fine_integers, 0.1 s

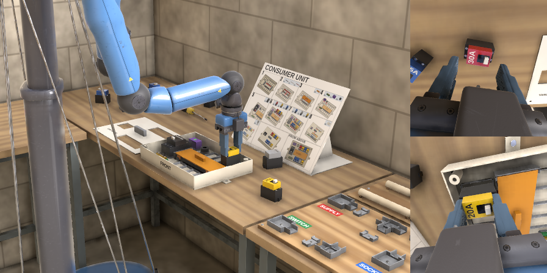R 471 -84 72, 0 0 -100, -86 -51 0, 43. L 116 579 97, 0 0 -100, 26 -97 0, 62. Base. Camera 196 -2025 850, 9 93 -35, 100 -10 0
47121,-8407,7193,-27267,15590,-11,4293,11612,57877,9658,-31147,-4067,10,6243,0,0,0

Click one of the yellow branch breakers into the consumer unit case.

47253,-8390,7067,-27468,15705,129,3305,11599,57872,9661,-31148,-4067,8,6243,-2,5,0
